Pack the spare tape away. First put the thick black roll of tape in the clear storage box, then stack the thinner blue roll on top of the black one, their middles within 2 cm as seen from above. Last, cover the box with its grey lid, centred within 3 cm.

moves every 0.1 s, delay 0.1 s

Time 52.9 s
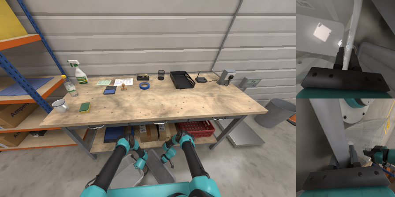C540 R532815336442571461446430453023 L469822340478594527579501561014

R499489495 L504489501500500500500
R501486494495497506500 L506485502500501500500
R505483493495499507500 L510482503500501500500
R509482492496499507500 L513482504501502500500
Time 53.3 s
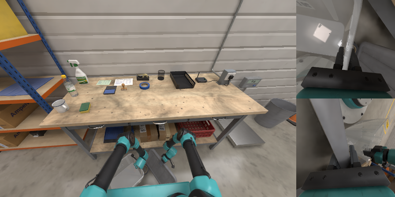C540 R533810336441571461446430454023 L471818340479594527580501560014

R510485492496499506500 L514484504501502500500
R508488493496499506500 L514487503500502500500
R504492494 L509492502
L502496498
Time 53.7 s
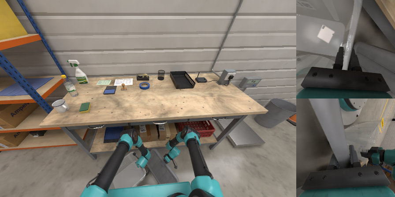C540 R538805333437566459449425457022 L477813342483594530582497558015

hold
hold
R494501502503500496500 L489497494497499505500
R489502505506500492500 L481498490496498506500
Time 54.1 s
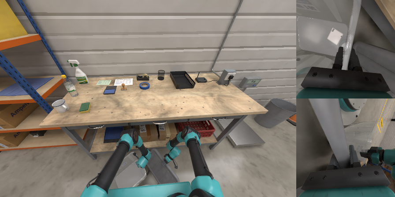C540 R538805333438567460449426456022 L476812342483594530582497557017

R487503505506499491500 L479499489495497507500
R489504504505499492500 L482501492495497507500
R491507502504500494500 L485504494
R493508502503500496500 L490506495498499504500
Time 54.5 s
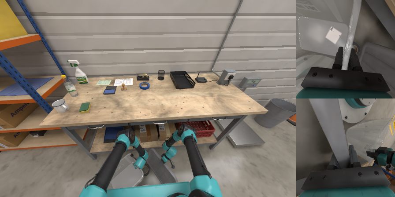C540 R532807335448579466440438449022 L468814338477594526580503560017

R495510500502500497500 L496509496
R497511499 L499510498
R498510498 L501509500498500502500
R498509498 L502508502
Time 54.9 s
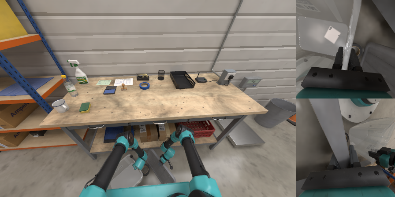C540 R530811335451581468437442448022 L467819338476594525579504561017

R497507498 L503507502500500501500
R498505498 L504505502500500500500
R498503498 L504502502500500501500
R498502498499500501500 L504501502500500501500
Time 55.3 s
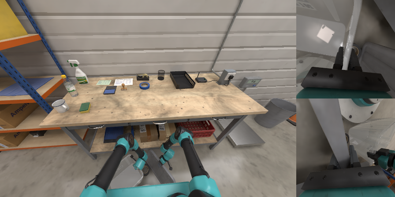C540 R529815334451581468437442448022 L468822339478594527579501561015

R498501499499500502500 L504500503
R499501499499500502500 L503500503500500501500
R499500499498500502500 L503499502500500501500
R499500499498499503500 L503498502
